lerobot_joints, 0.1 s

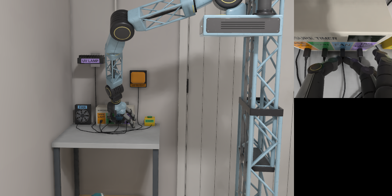R joints 1 102 -43 73 55 8 132, 647 -498 40, 3 -58 -81, -100 -3 -2, 0, tips 0 -14 174, 30 96 176, 0 9 177, -30 96 176. Torso joints 902. Base. Camera 243 1682 534, 10 -98 -15, -99 -10 0
{"j1.pos": 1.5, "j2.pos": 101.9, "j3.pos": -43.1, "j4.pos": 73.2, "j5.pos": 55.3, "j6.pos": 7.9, "j7.pos": 131.5, "grip.pos": 0, "thumb_x.pos": 0.0, "thumb_y.pos": -13.9, "thumb_z.pos": 174.5, "index_x.pos": 30.3, "index_y.pos": 96.3, "index_z.pos": 175.6, "middle_x.pos": 0.0, "middle_y.pos": 9.4, "middle_z.pos": 176.7, "ring_x.pos": -30.3, "ring_y.pos": 95.6, "ring_z.pos": 175.7, "t1.pos": 902.1, "forward.pos": 0.0, "left.pos": 0.0, "turn_left.pos": 0.0}

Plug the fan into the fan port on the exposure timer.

{"j1.pos": 1.4, "j2.pos": 101.9, "j3.pos": -43.1, "j4.pos": 73.3, "j5.pos": 55.4, "j6.pos": 7.9, "j7.pos": 131.6, "grip.pos": 2, "thumb_x.pos": 0.0, "thumb_y.pos": -21.9, "thumb_z.pos": 175.4, "index_x.pos": 30.3, "index_y.pos": 113.3, "index_z.pos": 165.6, "middle_x.pos": 0.0, "middle_y.pos": 18.4, "middle_z.pos": 177.7, "ring_x.pos": -30.3, "ring_y.pos": 117.6, "ring_z.pos": 162.7, "t1.pos": 902.1, "forward.pos": 0.0, "left.pos": 0.0, "turn_left.pos": 0.0}
